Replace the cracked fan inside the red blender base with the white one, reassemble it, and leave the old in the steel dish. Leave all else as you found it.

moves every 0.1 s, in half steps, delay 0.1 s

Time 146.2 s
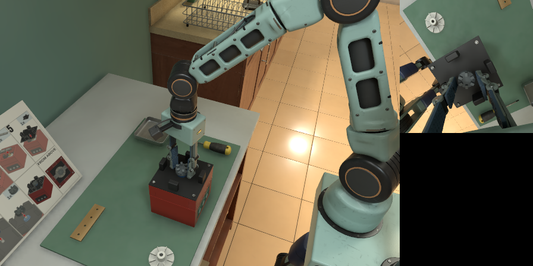C541 R497668407500600500425500566047e565544396

R502500499500430500460
R501500502500392500461
R501500502500386500500
R501500502500384500500e509508533
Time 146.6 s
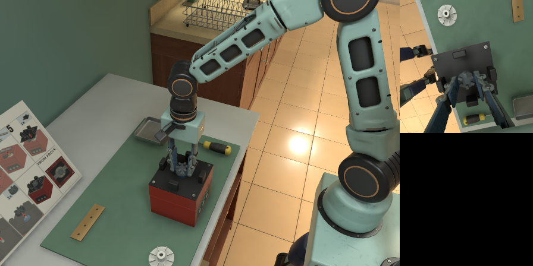C541 R496667407500600500403500524036e566545398

R501500502500384500500
R501500502500384500500e512512536
R500500500500384500500
R501500502500384500500e511516539
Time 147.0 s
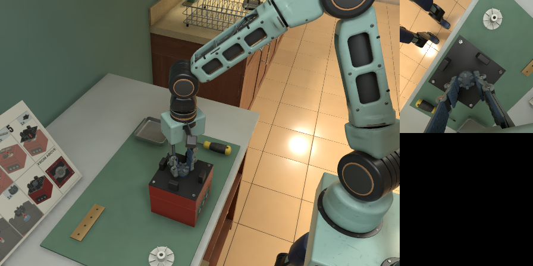C541 R497667407500600500414500450036e568547405

R500500500500386500500
R500500500500386500500e512520542
R500500500500384500500
R500500500500386500500e512526547
